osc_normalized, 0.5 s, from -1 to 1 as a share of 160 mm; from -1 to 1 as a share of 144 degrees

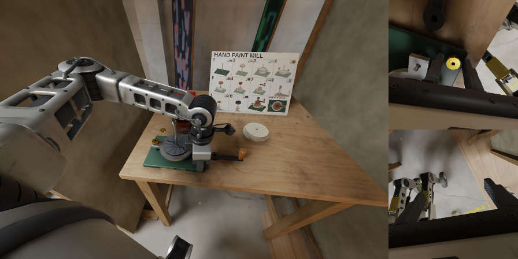R 269 -380 155, 0 0 -100, 0 -100 0, 110. L 353 125 31, 0 0 -100, -91 -42 0, 36. Base. Head 25 42. Camera 116 35 411, 67 31 -67, 42 -91 0

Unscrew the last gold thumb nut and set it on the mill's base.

[0.000, 0.000, 0.000, 0.000, 0.000, 0.000, -1.00, -0.001, 0.012, 0.115, 0.000, 0.000, -0.011, 0.34, 0.000, 0.000, 0.000, 0.000, 0.000]
